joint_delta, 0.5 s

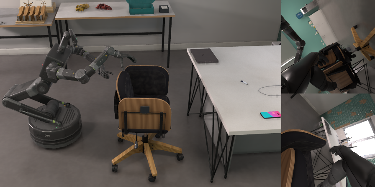R joints 122 29 -60 71 65 -71 -14, 781 -166 928, 46 -20 -86, 68 70 20, 96, tips 15 -17 120, 21 111 121, 4 112 122, -13 112 119, -28 109 99. L joints 32 68 -33 114 -21 22 -9, 555 206 617, 93 -34 -17, 34 94 0, 70, tips 15 -4 124, 21 -89 125, 4 -89 125, -12 -90 121, -27 -92 108. Torso joints 39. Base. Camera 1026 -2647 2197, -5 85 -53, 100 6 1

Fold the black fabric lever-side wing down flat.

R500500500500500500499500t500500500i500501500m500500500r500500500l500500500 L503499497500498498502501t500500500i500500500m500500500 B493438528
